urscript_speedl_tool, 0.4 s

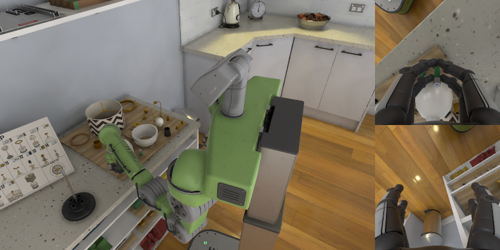R 145 1066 1202, 0 100 -1, -92 0 -38, 126, tips 18 -74 147, 18 74 147, -18 74 147, -18 -74 147. L -348 912 857, -5 98 17, -95 0 -30, 0, tips 18 5 146, 18 -7 146, -18 -13 146, -18 13 147. Base. Camera 1734, -2 61 79, 100 3 0

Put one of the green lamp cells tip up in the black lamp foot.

speedl(in_tool([0.000, 0.000, 0.000, 0.00, 0.00, 0.00]), a=5) # right
rq_move(0) # right
set_thumb([0.000, 0.000, 0.000]) # right
set_index([0.000, 0.000, 0.000]) # right
set_middle([0.000, 0.000, 0.000]) # right
set_ring([0.000, 0.000, 0.000]) # right
speedl(in_tool([0.032, 0.104, -0.051, -0.15, -0.04, -1.39]), a=5) # left
rq_move(255) # left
set_thumb([0.000, 0.000, 0.000]) # left
set_index([0.000, -0.003, 0.001]) # left
set_middle([0.000, 0.000, 0.000]) # left
set_ring([0.000, 0.000, 0.000]) # left
set_base([0.000, 0.000, 0.000])
